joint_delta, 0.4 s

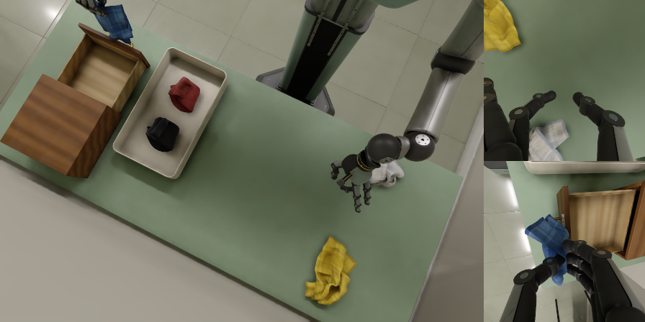R joints 102 112 -117 92 -61 -1 70, 292 -684 1006, 23 -1 -97, 97 0 23, 0, tips 0 -8 143, 23 7 146, 0 10 145, -23 7 146. L joints -13 17 3 114 -61 -72 126, 425 259 888, 34 0 -94, -47 -87 -17, 26, tips 0 23 145, 23 -103 129, 0 -21 147, -23 -102 129. Torso joints 909. Base. Camera 622 -5 1783, -12 -6 -99, -46 89 0

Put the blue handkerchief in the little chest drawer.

R502445458458541519519500t500511494i500499500m500487494r500499500 L500500500500500500500501t500500500i500500500m500500500r500500500 B500500500
